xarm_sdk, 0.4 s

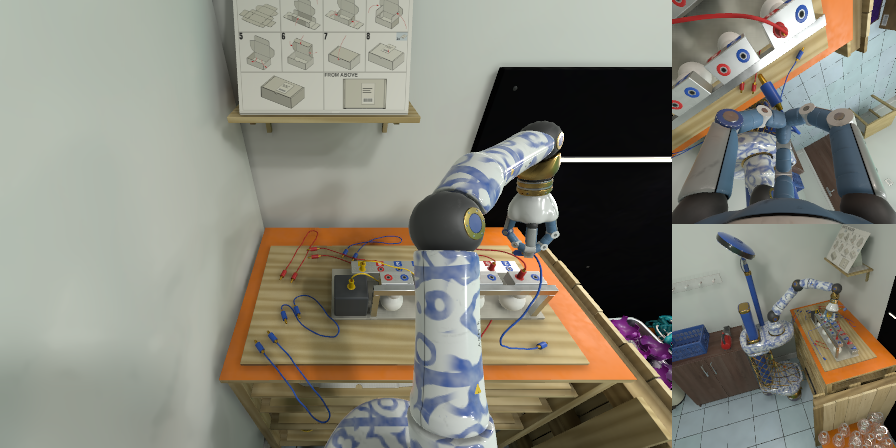R 455 -289 1158, -28 -20 -94, -80 -49 34, 0, tips 0 -5 133, 7 4 135, -7 3 134. Base. Head 0 40. Camera 25 151 1606, 76 0 -64, 0 -100 0
arm.set_servo_cartesian([454.8, -289.1, 1157.8, 159.9, -1.7, -58.2])
arm.set_gripper_position(0)
arm.move_thumb(0.0, -4.8, 133.5)
arm.move_index(6.9, 4.2, 135.0)
arm.move_middle(-7.2, 3.2, 134.0)
base.move(0.0, 0.0, 0.0)
head.move(0.1, 40.1)

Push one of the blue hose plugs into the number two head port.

arm.set_servo_cartesian([480.1, -280.4, 1098.6, 145.3, 14.4, -55.1])
arm.set_gripper_position(4)
arm.move_thumb(0.0, 3.0, 128.1)
arm.move_index(-6.0, -3.3, 124.9)
arm.move_middle(3.8, -2.0, 125.7)
